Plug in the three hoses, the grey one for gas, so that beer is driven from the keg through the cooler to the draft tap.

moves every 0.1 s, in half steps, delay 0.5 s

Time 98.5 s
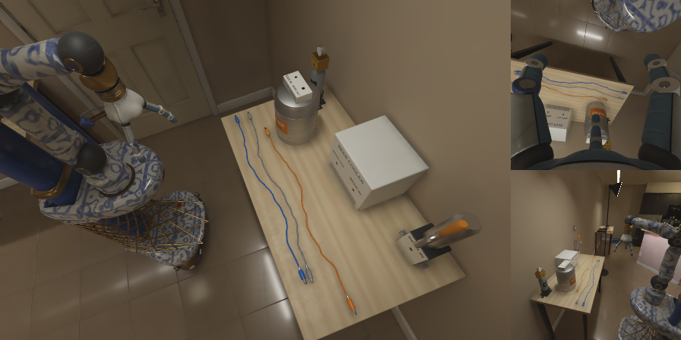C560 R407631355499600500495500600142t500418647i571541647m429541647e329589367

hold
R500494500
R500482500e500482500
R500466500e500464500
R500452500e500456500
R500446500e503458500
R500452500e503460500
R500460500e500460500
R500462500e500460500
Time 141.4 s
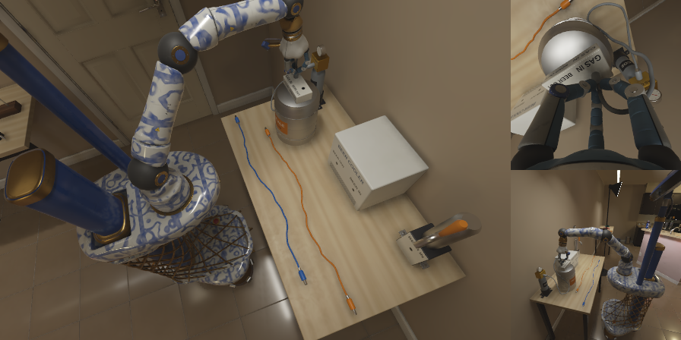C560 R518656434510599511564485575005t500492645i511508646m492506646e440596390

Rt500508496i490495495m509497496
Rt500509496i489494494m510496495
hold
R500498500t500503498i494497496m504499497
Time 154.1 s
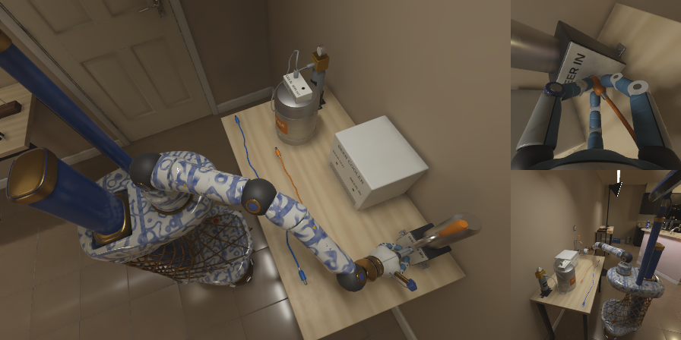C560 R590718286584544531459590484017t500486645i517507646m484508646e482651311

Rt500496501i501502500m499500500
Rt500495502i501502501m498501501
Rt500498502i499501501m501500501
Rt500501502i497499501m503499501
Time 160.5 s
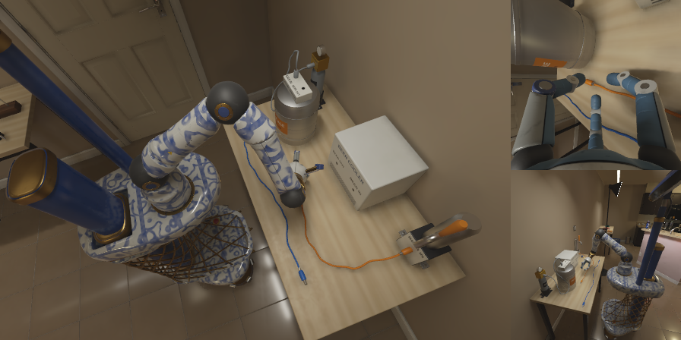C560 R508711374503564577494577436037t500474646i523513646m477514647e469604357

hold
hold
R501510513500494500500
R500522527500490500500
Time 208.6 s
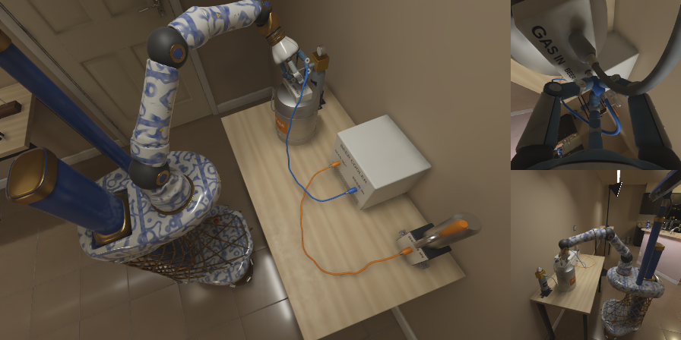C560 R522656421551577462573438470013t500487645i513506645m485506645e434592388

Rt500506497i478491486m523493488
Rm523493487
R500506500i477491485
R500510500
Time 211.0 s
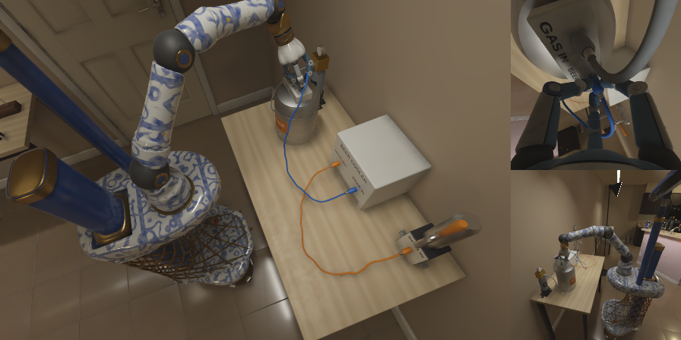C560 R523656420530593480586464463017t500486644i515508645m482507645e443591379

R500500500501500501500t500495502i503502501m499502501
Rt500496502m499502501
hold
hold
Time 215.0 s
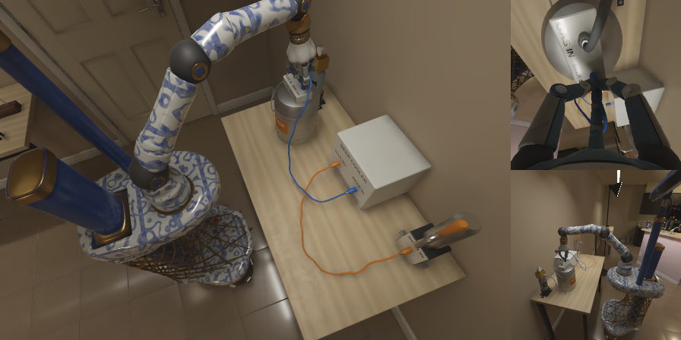C560 R524655420512599495592487463004t500491646i508505646m490506647e450594376

R493480501t500488500i509506500m492504499
R483460502t500477501i519511501m483510500
R464438505t500477501i521512501m481511500
R450430504i515508501
R442424498t500495500i506504500m493504500
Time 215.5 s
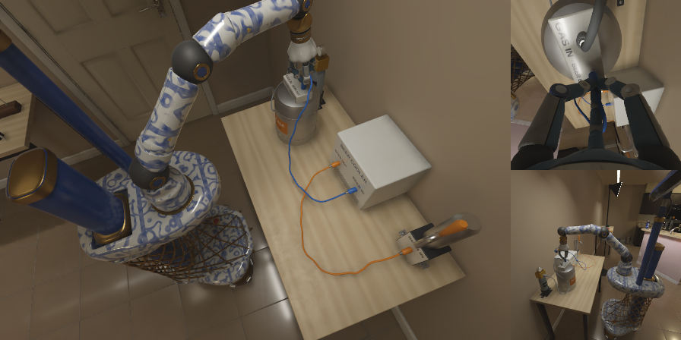C560 R524655421512599495592487463004t500491646i508505646m490506647e450594376

R441420491i502501500m498501500
R443424484
R445430480
R454444482
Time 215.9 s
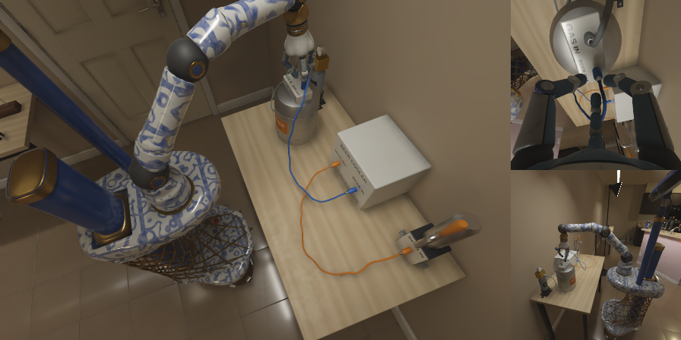C560 R517643421512599495592487463046t500468647i527515646m473515646e445589375

R468460485
R485482492
hold
R500500500
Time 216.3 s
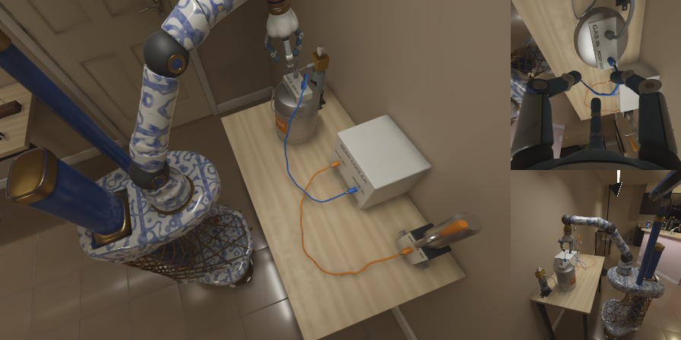C560 R506629419512599495592487463050t500467647i529517647m471517646e436582370

hold
hold
hold
hold
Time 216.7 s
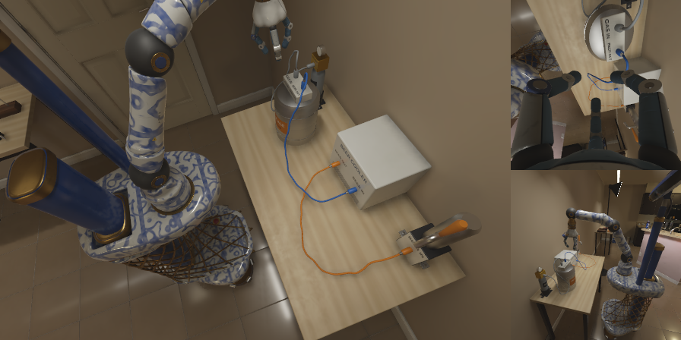C560 R500621416512599495592487463050t500467647i529516647m471517646e433580368

hold
hold
hold
hold
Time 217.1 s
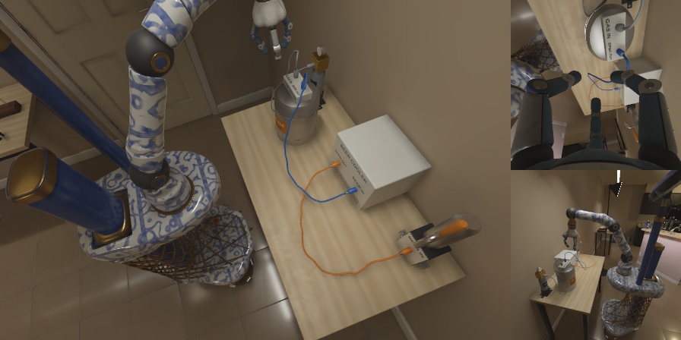C560 R500621416512599495592487463050t500467647i529516647m471517646e433580368

hold
hold
hold
hold
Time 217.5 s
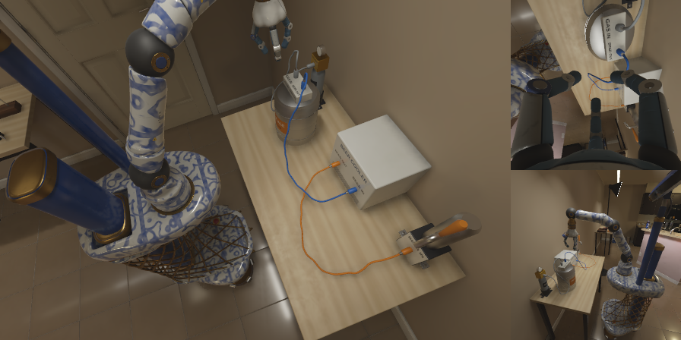C560 R500621416512599495592487463050t500467647i529516647m471517646e433580368

done
